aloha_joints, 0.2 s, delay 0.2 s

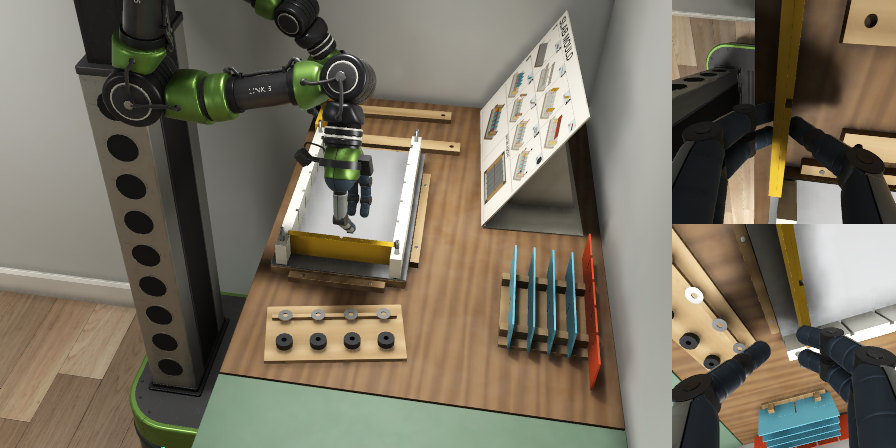R joints 0 -20 124 -35 -102 -86, 349 -271 1010, 13 9 -99, 16 98 11, 22, tips 0 -20 145, 12 19 147, -12 19 147. L joints -14 -46 120 -13 -39 -159, 209 202 911, -7 0 -100, 100 0 -7, 6, tips 0 10 144, 12 -12 146, -12 -12 146. Torso joints 816. Base. Camera 496 -1257 1833, -14 75 -64, 98 17 0
[-0.245, -0.799, 2.090, -0.224, -0.689, -2.771, 0.04, 0.000, 0.010, 0.144, 0.012, -0.012, 0.146, -0.012, -0.012, 0.146, 0.003, -0.343, 2.158, -0.612, -1.775, -1.499, 0.18, 0.000, -0.020, 0.145, 0.012, 0.019, 0.147, -0.012, 0.019, 0.147, 0.816, 0.000, 0.000, 0.000]

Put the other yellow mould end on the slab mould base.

[-0.236, -0.821, 2.375, -0.151, -0.978, -2.751, 0.00, 0.000, -0.014, 0.130, 0.012, 0.008, 0.136, -0.012, 0.008, 0.137, 0.003, -0.343, 2.158, -0.612, -1.774, -1.499, 0.18, 0.000, -0.020, 0.145, 0.012, 0.019, 0.147, -0.012, 0.019, 0.147, 0.816, 0.000, 0.000, 0.000]
